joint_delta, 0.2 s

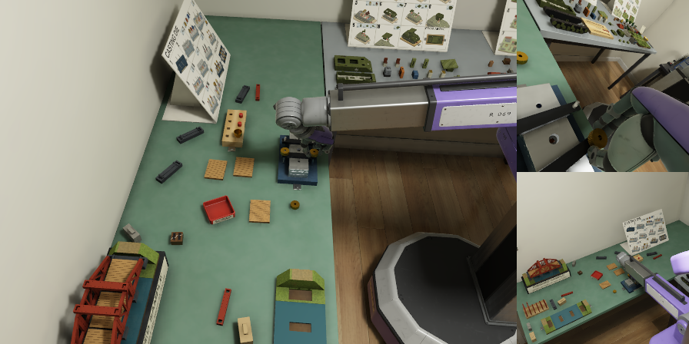R joints 1 80 206 -19 -112 148, 635 -81 79, 0 0 -100, -88 -48 0, 20, tips 15 29 122, 23 65 123, 6 63 122, -8 29 65, -17 31 57. Torso joints 702. Base. Camera 758 807 975, 3 -66 -75, -100 -7 2

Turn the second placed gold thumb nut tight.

R483498484440545386501t500501500i500501500m500502500r500500499l501500501 B500500500
